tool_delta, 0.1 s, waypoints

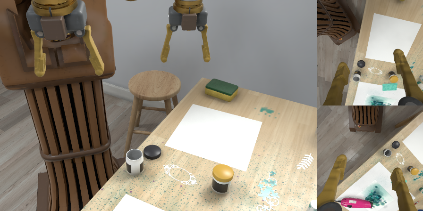R -166 270 514, -1 99 16, 100 0 6, 93. L 69 344 716, 0 100 1, 100 0 1, 93. Camera 1314, 0 57 82, 100 0 0

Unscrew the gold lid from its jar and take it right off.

R495520519495516520500 L480505510500499525500
